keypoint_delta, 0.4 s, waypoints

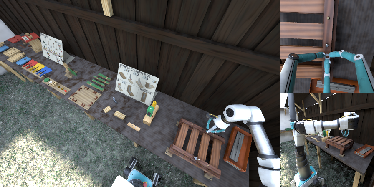R 486 817 247, 0 100 0, 84 0 55, 12, tips 0 -13 198, 11 7 198, -10 5 198. Base. Camera 990, -1 82 57, 100 1 0

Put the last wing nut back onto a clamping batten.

R480502511520499498479499500t500506498i490495496m509495497 B500500500
